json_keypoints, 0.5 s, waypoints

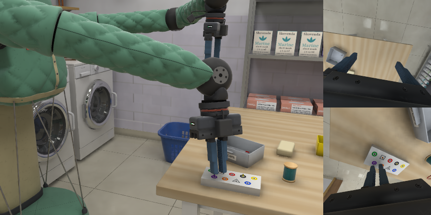R 996 -308 843, 18 -18 -97, 71 71 0, 11. L 853 124 1046, 0 0 -100, 0 100 0, 110. Camera 1122 -905 1157, -40 87 -28, 91 42 1
{"right": {"points": [974.0, -285.8, 959.3, 984.6, -318.9, 843.4, 1006.6, -296.9, 843.3]}, "left": {"points": [853.0, 124.0, 1166.1, 852.8, 189.3, 1046.3, 852.8, 59.3, 1045.9]}}

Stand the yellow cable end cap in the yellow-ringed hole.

{"right": {"points": [1028.1, -257.0, 960.7, 1038.8, -289.8, 844.6, 1060.9, -267.8, 844.7]}, "left": {"points": [853.2, 124.9, 1165.7, 853.1, 190.1, 1045.8, 853.1, 60.1, 1045.6]}}
